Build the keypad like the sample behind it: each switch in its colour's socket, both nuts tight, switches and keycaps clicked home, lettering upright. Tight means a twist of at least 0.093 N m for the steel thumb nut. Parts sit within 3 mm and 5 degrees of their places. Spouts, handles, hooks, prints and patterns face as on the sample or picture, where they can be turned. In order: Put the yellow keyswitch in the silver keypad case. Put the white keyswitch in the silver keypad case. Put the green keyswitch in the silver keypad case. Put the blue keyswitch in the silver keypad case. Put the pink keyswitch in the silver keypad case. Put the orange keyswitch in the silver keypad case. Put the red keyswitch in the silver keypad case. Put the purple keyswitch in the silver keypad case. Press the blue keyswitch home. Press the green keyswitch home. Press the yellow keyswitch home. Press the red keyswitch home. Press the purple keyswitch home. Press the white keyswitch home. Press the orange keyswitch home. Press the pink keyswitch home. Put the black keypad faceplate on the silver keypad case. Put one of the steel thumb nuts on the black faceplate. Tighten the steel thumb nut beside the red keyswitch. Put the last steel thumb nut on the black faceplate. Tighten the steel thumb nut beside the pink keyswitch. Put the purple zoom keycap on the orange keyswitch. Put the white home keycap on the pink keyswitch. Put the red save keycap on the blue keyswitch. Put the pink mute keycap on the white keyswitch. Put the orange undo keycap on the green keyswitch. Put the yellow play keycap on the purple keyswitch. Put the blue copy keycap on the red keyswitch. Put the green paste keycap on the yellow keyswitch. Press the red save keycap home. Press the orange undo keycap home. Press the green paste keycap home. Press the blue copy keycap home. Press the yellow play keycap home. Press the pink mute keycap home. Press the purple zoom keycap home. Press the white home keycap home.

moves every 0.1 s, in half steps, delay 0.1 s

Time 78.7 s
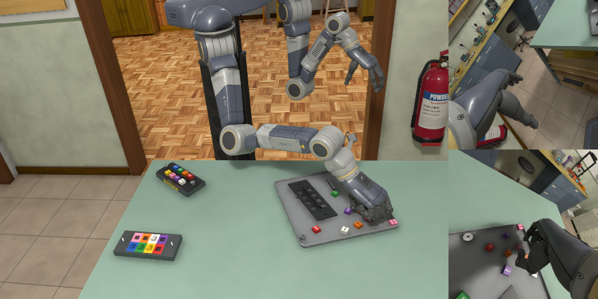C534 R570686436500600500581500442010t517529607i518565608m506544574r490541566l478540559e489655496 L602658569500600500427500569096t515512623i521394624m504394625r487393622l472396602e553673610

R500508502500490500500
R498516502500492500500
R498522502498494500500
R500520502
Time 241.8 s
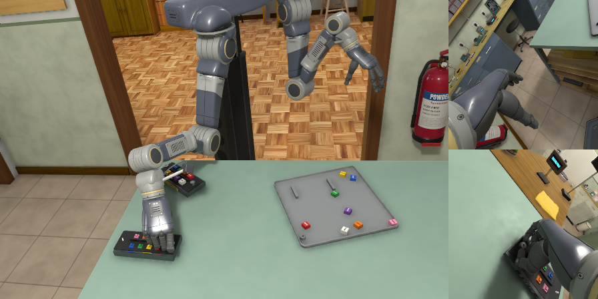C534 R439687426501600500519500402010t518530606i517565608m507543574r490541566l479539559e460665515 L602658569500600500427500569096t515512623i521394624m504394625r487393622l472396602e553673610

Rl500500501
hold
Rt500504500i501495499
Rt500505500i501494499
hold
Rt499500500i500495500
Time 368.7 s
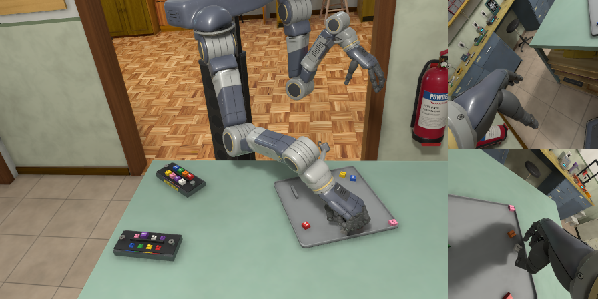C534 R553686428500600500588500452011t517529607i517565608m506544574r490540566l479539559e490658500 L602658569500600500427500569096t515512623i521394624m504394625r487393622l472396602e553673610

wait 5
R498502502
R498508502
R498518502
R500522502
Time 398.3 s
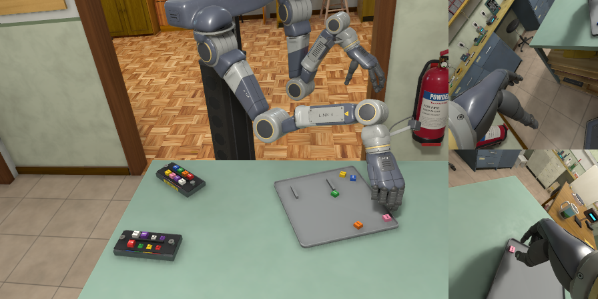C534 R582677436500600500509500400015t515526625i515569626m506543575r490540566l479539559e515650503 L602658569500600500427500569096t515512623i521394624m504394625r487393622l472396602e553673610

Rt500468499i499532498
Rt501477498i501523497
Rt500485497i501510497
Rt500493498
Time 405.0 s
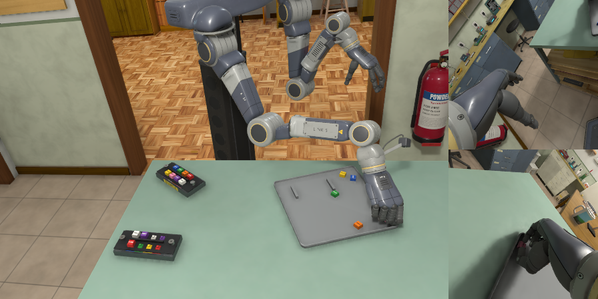C534 R582691436500600500522500403004t518533606i518560608m506544569r490540561l479539556e510654504 L602658569500600500427500569096t515512623i521394624m504394625r487393622l472396602e553673610

Rm500500497r500500497l500500498
hold
R498490500m500500497r500501497l500501498
R496478500
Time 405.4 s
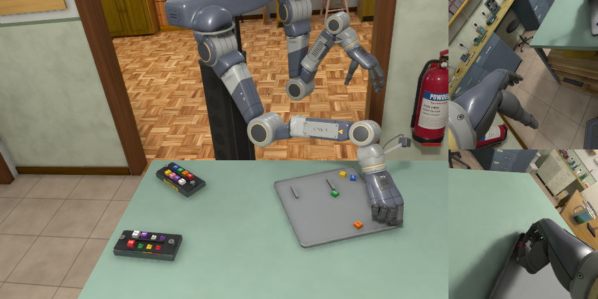C534 R582690436500600500522500403004t518533607i518560608m506544566r490540559l479540553e511654504 L602658569500600500427500569096t515512623i521394624m504394625r487393622l472396602e553673610

R478452502500496498500
R452436501500490500500m500501498r499501499l500501499
R418442500500482500500
R388460500500476500500
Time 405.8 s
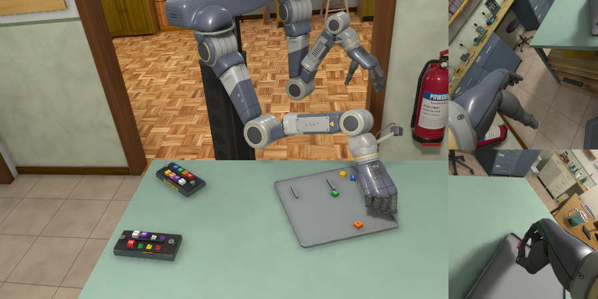C534 R572679436500600500530500405005t518532607i518559608m506545563r490541557l478541552e504657504 L602658569500600500427500569096t515512623i521394624m504394625r487393622l472396602e553673610

R374480501500472500500r500502499l500501499
R372494501500472500500
R374500499500472502500
R374500499502472502500
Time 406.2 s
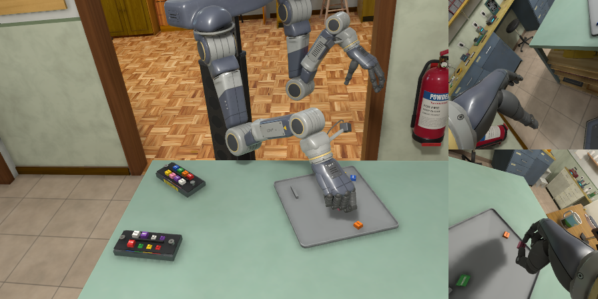C534 R540677435500600500552500414005t518532607i518559608m506545563r490543556l478542551e489665511 L602658569500600500427500569096t515512623i521394624m504394625r487393622l472396602e553673610

R374500499502472500500
R374500501500472500500
R372498501500472502500
R372498501500472502500
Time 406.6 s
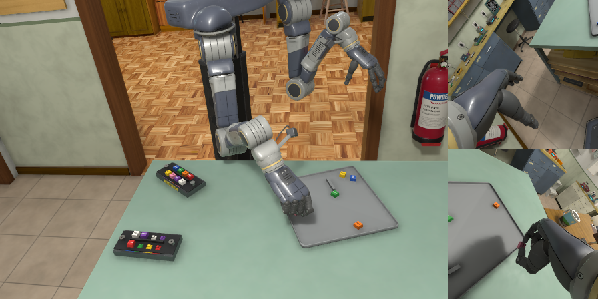C534 R512677434500600500568500427005t518532607i518559608m506545563r490543556l478542551e480667514 L602658569500600500427500569096t515512623i521394624m504394625r487393622l472396602e553673610

R374498499500472500500
R374500499500472500500
R374498499500472502500e454484475
R374498501500472502500
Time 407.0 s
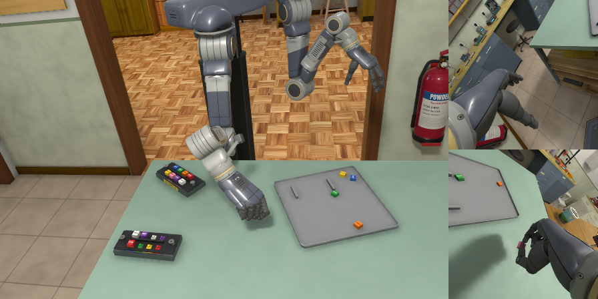C534 R487677434500600500581500441005t518532607i518559608m506545563r490543556l478542551e471665511 L602658569500600500427500569096t515512623i521394624m504394625r487393622l472396602e553673610

R374498501500472502500
R374498501500472502500
R374498501500472500500
R374498501500472500500
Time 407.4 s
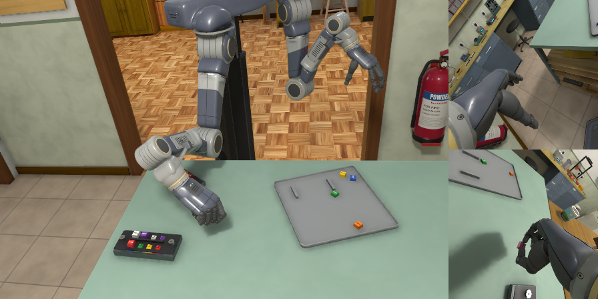C534 R459677433501600500592499460005t518532607i518559608m506545563r490543556l478542551e459658503 L602658569500600500427500569096t515512623i521394624m504394625r487393622l472396602e553673610

R374500501500472502500
R380502500500472502500
R398512501500476502500t499506496i501494497
R422522501498482502500
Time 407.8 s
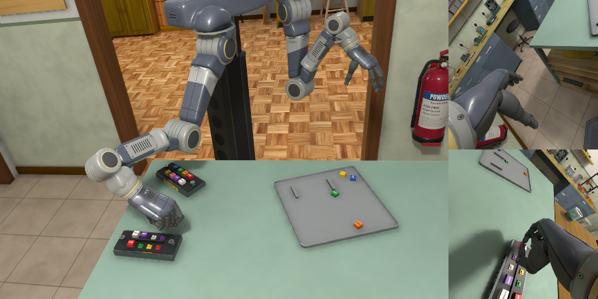C534 R432678432500600500598500479005t518532607i518559608m506545563r490543556l478542551e444644496 L602658569500600500427500569096t515512623i521394624m504394625r487393622l472396602e553673610

R456522503
R484516503500498500500
R498508502
hold
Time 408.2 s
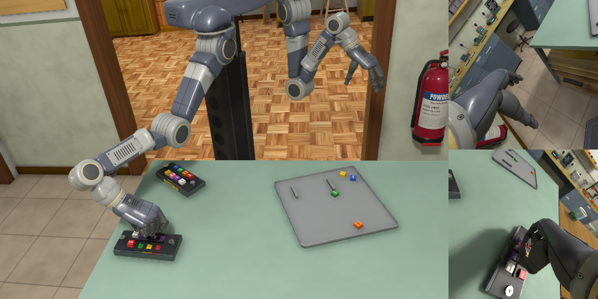C534 R426682432501600500599500483005t517533607i518560608m506545563r490543556l478542551e440640495 L602658569500600500427500568096t515512623i521394624m504394625r487393622l472396602e553673610

hold
hold
hold
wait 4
R500500504498504500500
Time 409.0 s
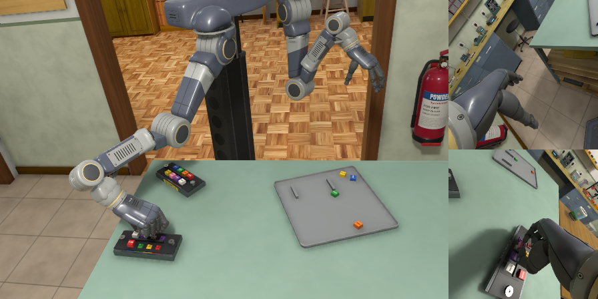C534 R427682432500600500599500483005t517533606i518560608m506545563r490543556l478542551e440640495 L602658569500600500427500569096t515512623i521394624m504394625r487393622l472396602e553673610

R500500504498510500500
R498504502500512500500
R498508502500510500500
R500510502
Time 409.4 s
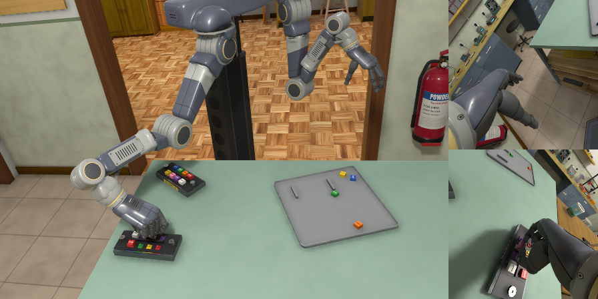C534 R426683432500600499597500476005t517533606i518560608m506545563r490543556l478542551e441643497 L602658569500600500427500569096t515512623i521394624m504394625r487393622l472396602e553673610

R500508502
R500504502
R500502504
hold
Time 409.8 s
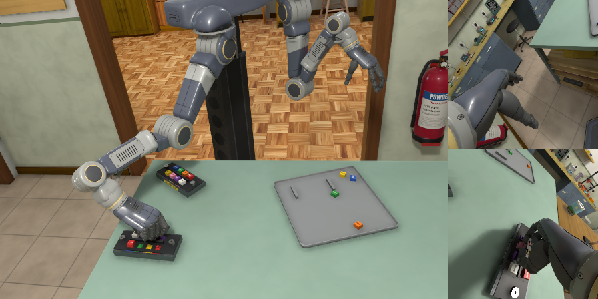C534 R426685432500600499597500475005t517533606i518560608m506545563r490543556l478542551e441643497 L602658569500600500427500569096t515512623i521394624m504394625r487393622l472396602e553673610

hold
R500498502
hold
hold
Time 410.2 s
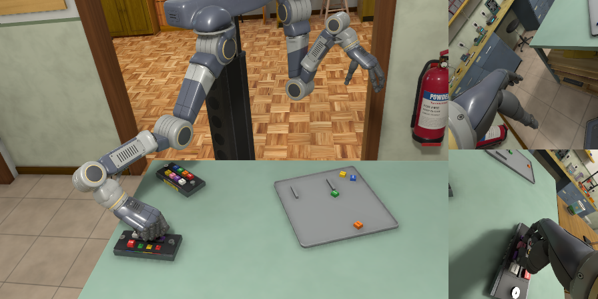C534 R426685432500600499597500475005t517533606i518560608m506545563r490543556l478542551e441643497 L602658569500600500427500569096t515512623i521394624m504394625r487393622l472396602e553673610

Rt500504498i501495498
Rt500502499i500498499
Rt500499500i500501500
Rt500497500i500502500
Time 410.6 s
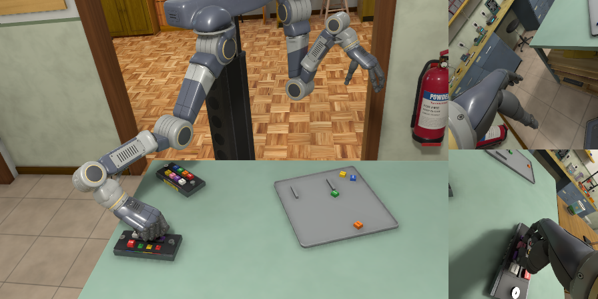C534 R426685432500600499597500475005t517533606i518560608m506545563r490543556l478542551e441643497 L602658569500600500427500569096t515512623i521394624m504394625r487393622l472396602e553673610

Rt500495502i500504500
Rt500496501
Rt500498500
Rt500498499
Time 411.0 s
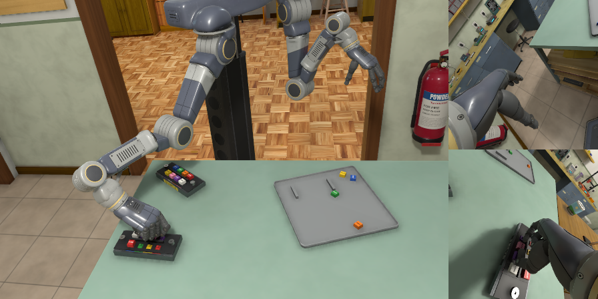C534 R426685432500600499597500475011t517529607i518564608m506545563r490543556l478542551e441643497 L602658569500600500427500569096t515512623i521394624m504394625r487393622l472396602e553673610

hold
hold
hold
hold
hold
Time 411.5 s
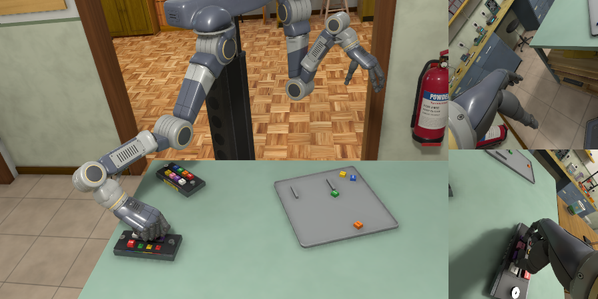C534 R426685432500600499597500475012t517528606i518564608m506545563r490543556l478542551e441643497 L602658569500600500427500569096t515512623i521394624m504394625r487393622l472396602e553673610

Rt500500501
hold
hold
hold
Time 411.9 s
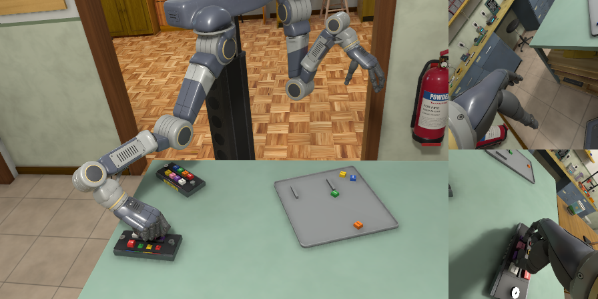C534 R426685432500600499597500475011t517528607i518564608m506545563r490543556l478542551e441643497 L602658569500600500427500569096t515512623i521394624m504394625r487393622l472396602e553673610

R502490502
R508478501500504500500
R534464502500516500500t500501500i500501500m500499504r500499502l500499501
R564458502500530500500m500498507r500498506l501498505
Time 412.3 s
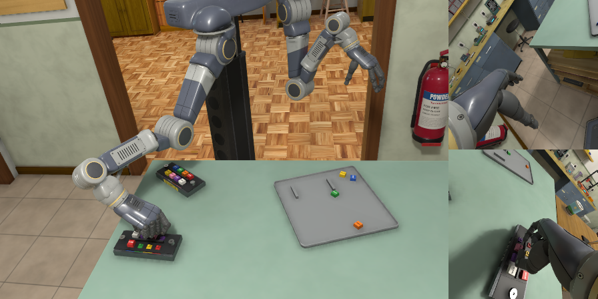C534 R430681432500600500595500470011t517528607i518564608m506545563r490543556l478542551e444646498 L602658569500600500427500569096t515512623i521394624m504394625r487393622l472396602e553673610

R592470502500542500500m500498508r500499505l500498503
R610486502500552500500m500500506r500499503l501498505
R616494502500556500500m500501505r500500502l500499504
R616496502500556500500r500500502l501499504
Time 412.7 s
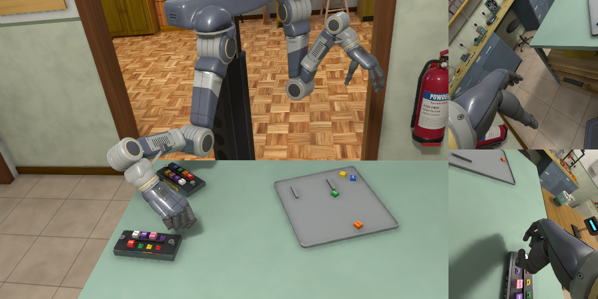C534 R456677432499600500574501433010t517529607i518565608m506544573r490541562l478539557e460660506 L602658569500600500427500568096t515512623i521394624m504394625r487393622l472396602e553673610

R618498502500556500500m500500502r500500502
R618498500500556498500r500500502l501500502
R618498500498556498500r500500502l500500501
R618498502498556500500r500500502
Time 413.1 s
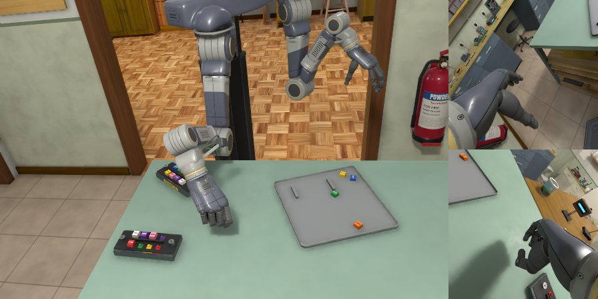C534 R479677432499600500545500411010t517529607i518565608m506544574r490541564l479539559e474668517 L602658569500600500427500569096t515512623i521394624m504394625r487393622l472396602e553673610

R618498502500556498500
R618498500500556498500r500499501e528502502
R616498500500556500500e529494484
R616498500500558500500
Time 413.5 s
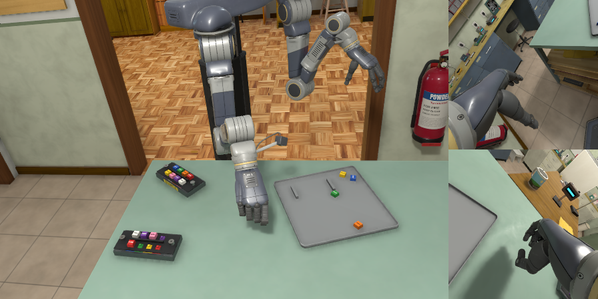C534 R506677432499600500504501400010t517529607i518565608m506544574r490540566l478539560e481669518 L602658569500600500427500569096t515512623i521394624m504394625r487393622l472396602e553673610

R616498500500558498500
R616498500498556498500
R618498500498556500500
R616498500500558500500
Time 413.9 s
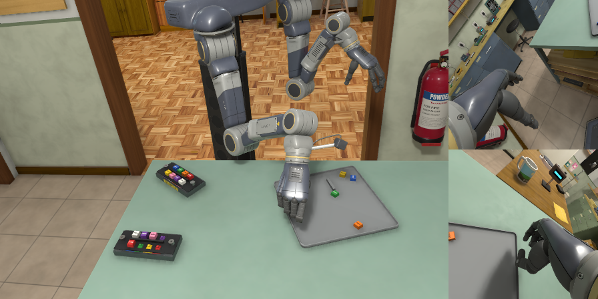C534 R532677432499600500461500408010t517529607i518565608m506544574r490540566l478539560e495662508 L602658569500600500427500569096t515512623i521394624m504394625r487393622l472396602e553673610

R612500500500554498500
R606504501500552498500
R590520502500544498500
R574538503498536498500
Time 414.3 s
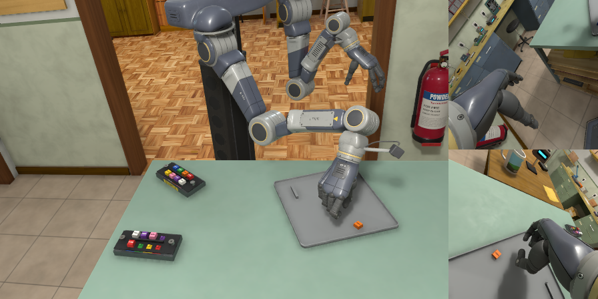C534 R556679432500600500429500429010t517529607i518565608m506544574r490540566l478539560e516647501 L602658569500600500427500569096t515512623i521394624m504394625r487393622l472396602e553673610

R546540503500524500500
R516528503500510500500
R500516502
R496506500500500498500
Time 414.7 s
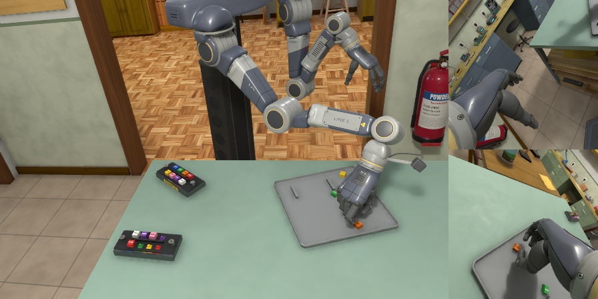C534 R562685432499600500422499438010t517529607i518565608m506544574r490540566l478539560e523640500 L602658569500600500427500569096t515512623i521394624m504394625r487393622l472396602e553673610

hold
R498500502
hold
hold
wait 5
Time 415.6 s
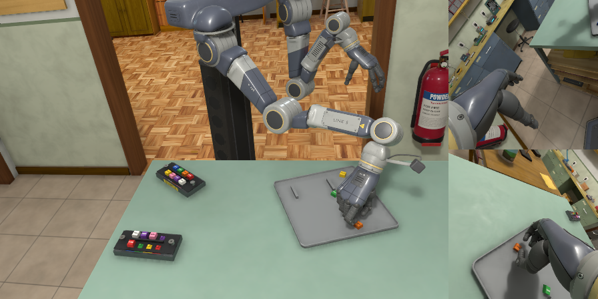C534 R562686432500600500422500437010t517529607i518565608m506544574r490540566l478539560e523641500 L602658569500600500427500569096t515512623i521394624m504394625r487393622l472396602e553673610

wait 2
R498502502
R498508502500498500500
R500516502
R500522502500498500500
R498520502
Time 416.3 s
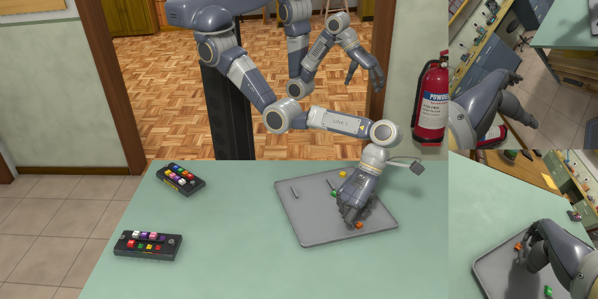C534 R562689432500600500423500437010t517529607i518565608m506544574r490540566l478539560e523641501 L602658569500600500427500569096t515512623i521394624m504394625r487393622l472396602e553673610

R498512502
hold
hold
hold
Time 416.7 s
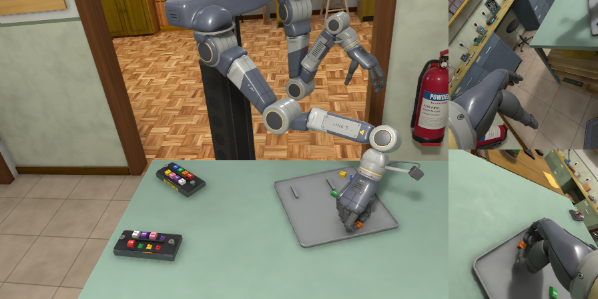C534 R562691432500600500423500436010t517529607i518565608m506544574r490540566l478539560e523641501 L602658569500600500427500569096t515512623i521394624m504394625r487393622l472396602e553673610

hold
Rt500504500i500495500
Rt500505500
Ri500494500
Ri500494500
Rt500498499i500498499
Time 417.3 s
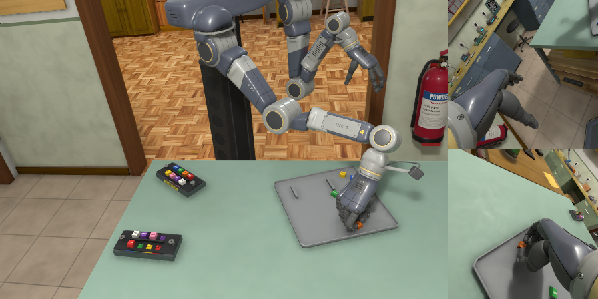C534 R562691432500600500423500436004t517533607i518560609m506543574r490540566l478539560e523641501 L602658569500600500427500569096t515512623i521394624m504394625r487393622l472396602e553673610

R498500502t501501498i501497498m500500499r500500499l501500499
Rt501505496i501496496m500500497r500500497l501500497
Ri501496497
Rt500507497i501493497m500500497r500500497
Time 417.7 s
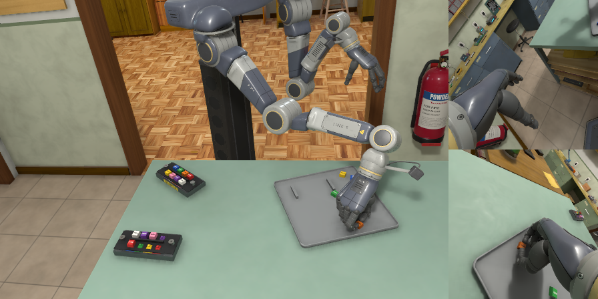C534 R562691432500600500423500436004t518532606i518560608m506543572r490540564l479539558e523641501 L602658569500600500427500569096t515512623i521394624m504394625r487393622l472396602e553673610

Rt500506498m500500497r500500497l501501497
Rm500500497
Rt500506497m500500497r500500497
Rm500500497r500500497l500500498
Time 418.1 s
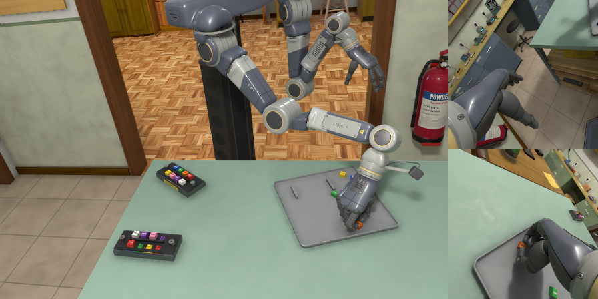C534 R562691432500600500423500436004t518532607i518559608m506544569r490540561l479540555e523641501 L602658569500600500427500569096t515512623i521394624m504394625r487393622l472396602e553673610

R498498502
R498490502m500500497r500501498l500500498
R494478500
R476454500500496500500
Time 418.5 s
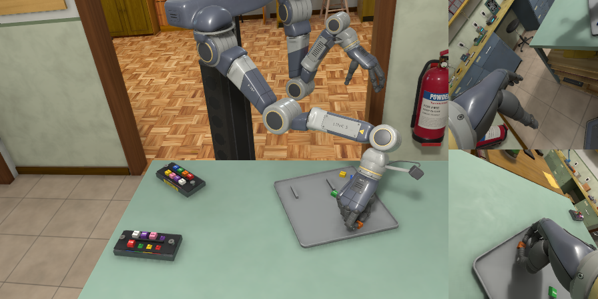C534 R562690433500600500423500436004t518532607i518559608m506544565r491540558l479540552e522642501 L602658569500600500427500569096t515512623i521394624m504394625r487393622l472396602e553673610

R450436499500494500500m500501498r499501499l500501499
R416442500500490500500
R386460498500484500500
R371480497500482500500r500501499l500501499
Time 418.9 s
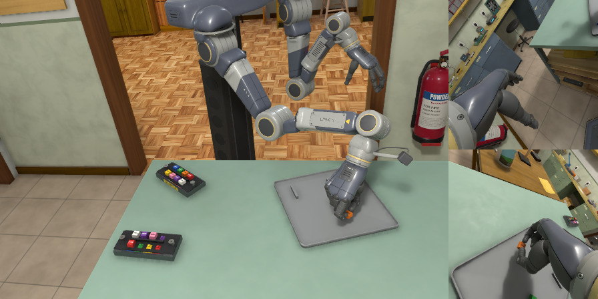C534 R545677432500600500428500430005t518532607i518559608m506545563r490541557l479541551e510652502 L602658569500600500427500569096t515512623i521394624m504394625r487393622l472396602e553673610

R369494497500482500500e413554522
R369498497500482502500e418546526
R369498497500482502500
R371500497500482500500
